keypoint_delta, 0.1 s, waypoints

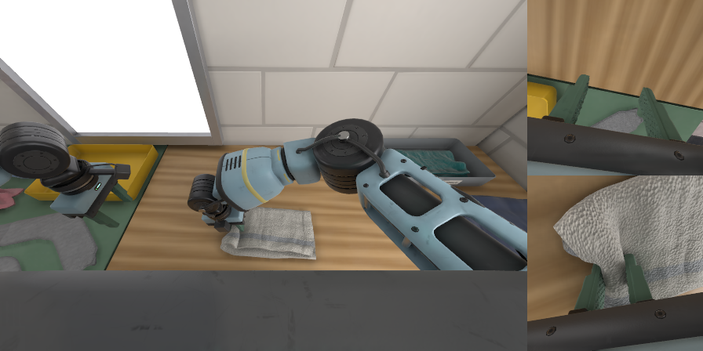R -88 553 218, 23 97 -1, 97 -23 -6, 23. L -365 405 204, 0 100 -1, 0 -1 -100, 60. Base. Head 0 52. Camera 1370, 0 79 62, 100 0 0

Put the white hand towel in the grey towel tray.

R501503501514497497498499499 B500500500 E501499
